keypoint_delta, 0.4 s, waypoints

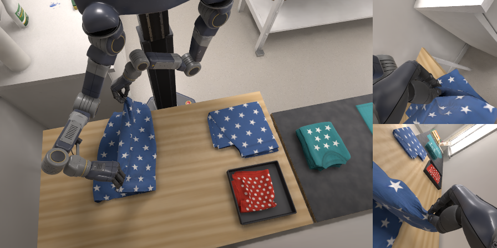R -245 858 146, 27 92 -28, 96 -22 18, 0, tips 16 36 123, 21 48 125, 3 46 125, -12 47 121, -28 49 109. L -288 918 539, 3 94 -34, 100 -4 -1, 0, tips 16 -43 124, 22 -52 126, 4 -48 126, -13 -47 122, -28 -49 110. Base. Camera 1852, 1 92 40, 100 -1 0

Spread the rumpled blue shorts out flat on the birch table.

R448543491508497496508495495t505538480i497476488m502490494l500501500 L476522496497500495489500500t506461476i497526487m501512493r500499500l501499500
